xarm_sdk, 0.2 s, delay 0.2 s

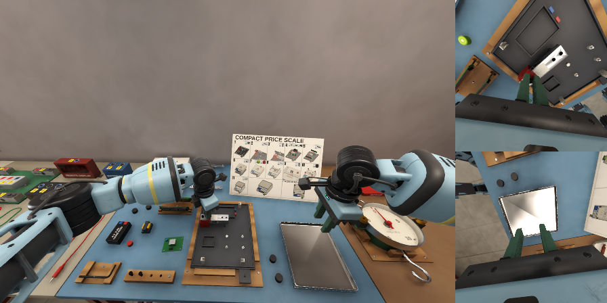R 388 -265 185, 0 1 -100, 100 1 0, 33. L 475 91 82, -1 -1 -100, -84 -54 1, 8. Base. Camera 117 3 601, 84 3 -55, 3 -100 0
right.set_servo_cartesian([388.2, -265.0, 185.2, 179.8, -0.4, 90.6])
right.set_gripper_position(257)
left.set_servo_cartesian([474.8, 90.8, 81.8, 179.5, -0.1, -57.0])
left.set_gripper_position(64)
base.move(0.0, 0.0, 0.0)

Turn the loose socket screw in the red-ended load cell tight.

right.set_servo_cartesian([388.5, -264.9, 185.0, 179.7, -0.4, 90.6])
right.set_gripper_position(253)
left.set_servo_cartesian([471.0, 90.6, 81.8, 179.9, -0.1, -102.7])
left.set_gripper_position(40)
base.move(0.0, 0.1, 0.0)
